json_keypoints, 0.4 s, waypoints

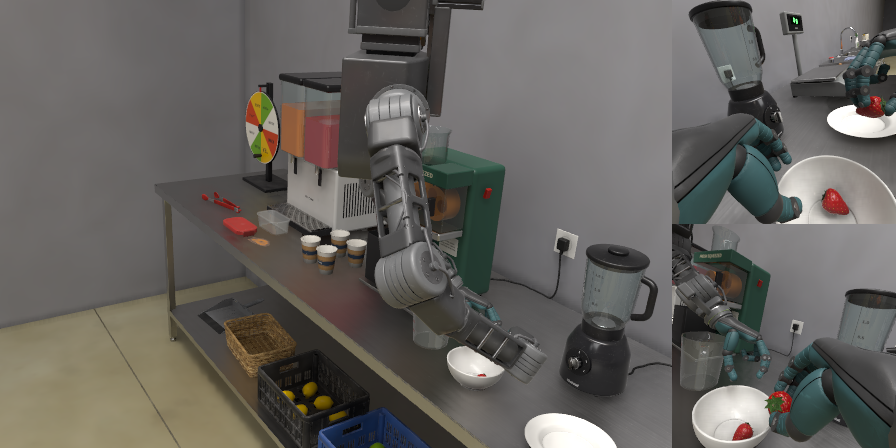R 325 -135 157, -23 54 -81, 37 82 44, 22, tips 15 29 124, 24 66 125, 6 66 124, -10 42 58. L 284 21 113, 20 -39 -90, -98 -5 -20, 40, tips 15 -19 124, 24 -75 125, 6 -75 125, -10 -41 66. Base. Camera 157 -1507 941, -17 93 -34, 98 19 5
{"right": {"points": [352.7, -200.0, 253.5, 316.9, -152.1, 147.4, 332.5, -117.9, 165.9], "thumb": [15.4, 29.2, 123.6], "index": [23.8, 66.1, 125.1], "middle": [6.0, 66.3, 124.4], "ring": [-10.2, 42.0, 58.1]}, "left": {"points": [259.7, 68.3, 220.5, 254.1, 19.5, 107.0, 313.2, 22.4, 118.9], "thumb": [15.0, -19.5, 124.1], "index": [23.8, -74.7, 125.3], "middle": [6.0, -74.9, 124.9], "ring": [-9.7, -40.6, 66.0]}, "base": [0.0, 0.0, 0.000]}

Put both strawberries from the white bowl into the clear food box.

{"right": {"points": [352.7, -225.2, 255.8, 321.1, -155.0, 162.8, 338.0, -137.1, 174.4], "thumb": [15.4, 31.6, 123.2], "index": [23.6, 64.6, 124.8], "middle": [6.0, 65.0, 123.8], "ring": [-10.2, 42.1, 58.0]}, "left": {"points": [249.5, 19.9, 216.3, 247.6, -10.6, 96.4, 305.8, -16.2, 112.2], "thumb": [15.1, -19.2, 124.5], "index": [23.7, -74.8, 126.0], "middle": [6.0, -74.9, 125.3], "ring": [-10.1, -40.6, 66.2]}, "base": [-0.1, 0.0, 0.000]}
